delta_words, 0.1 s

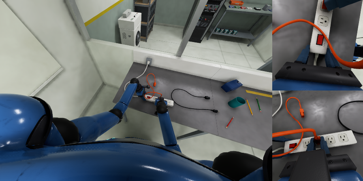R 223 751 400, 19 67 72, 97 1 -26, 21. L 88 789 446, 45 88 -12, -26 0 -97, 52. Base. Camera 811, 0 83 55, 100 0 0

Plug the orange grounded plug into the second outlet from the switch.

R down 20 near 4 tipnear 3 tipleft 1 close 21 L right 1 up 2 away 1 tipaway 0 close 10 B500500500
